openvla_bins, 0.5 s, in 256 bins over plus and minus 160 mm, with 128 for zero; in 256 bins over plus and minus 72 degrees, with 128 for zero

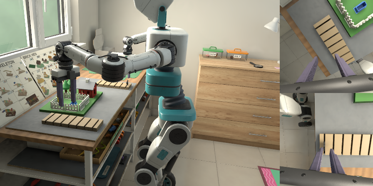R -98 -125 1932, -6 94 33, -94 -16 29, 24. L -347 41 1250, -5 94 34, 58 -25 78, 62. Base. Camera 641, 5 -94 -34

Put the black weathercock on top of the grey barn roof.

132 134 122 129 121 125 49 128 128 128 128 128 128 124 128 128 128
